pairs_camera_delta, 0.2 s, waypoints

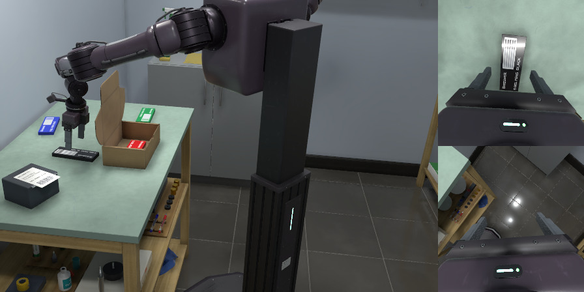R 225 -307 2074, -26 65 71, 81 -26 53, 110. L -511 -20 1780, -15 88 44, 20 -41 89, 86. Base. Camera 1652, 4 -90 -43

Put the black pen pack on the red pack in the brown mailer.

R: position x=+1 y=+0 z=+1 rotation rx=+0.1 ry=+0.0 rz=+0.0 | L: position x=-5 y=+42 z=+20 rotation rx=+0.1 ry=+0.1 rz=+0.0 | base forward=+0 left=+0 turn_left=+0.0
